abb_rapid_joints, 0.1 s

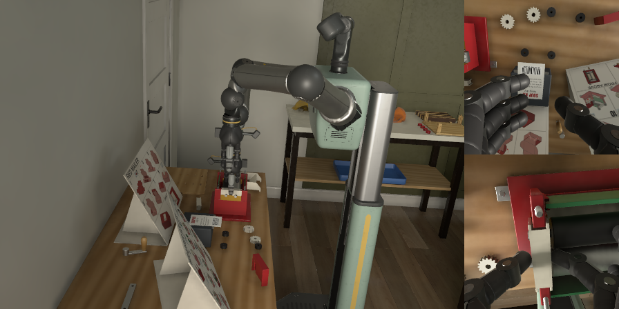R joints 100 -10 -115 90 -68 11 -82, 429 87 123, -1 -8 -100, 1 -100 8, 19, tips 0 -20 144, 23 78 145, 0 17 146, -23 79 144. L joints 136 56 -126 123 -79 23 61, 437 303 308, -1 -1 -100, 0 100 -1, 27, tips 0 23 145, 23 -21 147, 0 -21 147, -23 -22 147. Torso joints 812. Base. Camera 406 1798 909, 1 -94 -35, -100 -4 6
T_ROB_R: MoveAbsJ [99.8,-9.8,-114.9,89.6,-67.9,11.1,-81.7], vmax, fine, tool0;
T_ROB_R: g_MoveTo 18.8;
T_ROB_R: Set_thumb [0.0,-19.7,143.8];
T_ROB_R: Set_index [23.0,78.5,144.8];
T_ROB_R: Set_middle [0.0,16.8,145.5];
T_ROB_R: Set_ring [-23.0,79.0,144.3];
T_ROB_L: MoveAbsJ [136.0,55.6,-126.4,123.0,-79.4,22.7,61.2], vmax, fine, tool0;
T_ROB_L: g_MoveTo 26.5;
T_ROB_L: Set_thumb [0.0,23.0,144.8];
T_ROB_L: Set_index [23.0,-21.2,146.7];
T_ROB_L: Set_middle [0.0,-21.3,147.0];
T_ROB_L: Set_ring [-23.0,-21.6,146.9];
Set_torso [811.6];
Set_base [0.0,0.0,0.0];

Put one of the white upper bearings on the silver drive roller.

T_ROB_R: MoveAbsJ [99.8,-9.8,-114.9,89.6,-67.9,11.0,-81.7], vmax, fine, tool0;
T_ROB_R: g_MoveTo 30.9;
T_ROB_R: Set_thumb [0.0,-24.6,144.5];
T_ROB_R: Set_index [23.0,97.2,133.5];
T_ROB_R: Set_middle [0.0,24.3,146.5];
T_ROB_R: Set_ring [-23.0,96.2,134.5];
T_ROB_L: Set_thumb [0.0,22.4,144.1];
T_ROB_L: Set_index [23.0,-21.1,146.7];
T_ROB_L: Set_middle [0.0,-21.2,147.0];
T_ROB_L: Set_ring [-23.0,-21.5,146.9];
Set_base [0.1,0.0,0.0];
